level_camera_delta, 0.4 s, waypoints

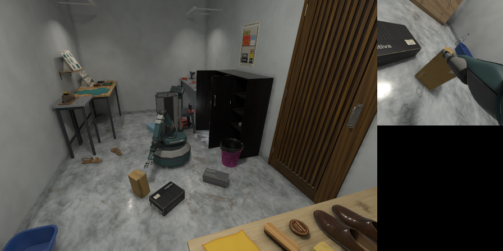R -417 1180 1583, -2 100 -4, -40 -5 -92, 29, tips 55 104 74, 27 144 97, 4 153 102. Base. Camera 1460, 0 41 91, 100 0 0

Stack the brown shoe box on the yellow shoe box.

R417454372500505500499t501499501i500500500m500500501 B500500500
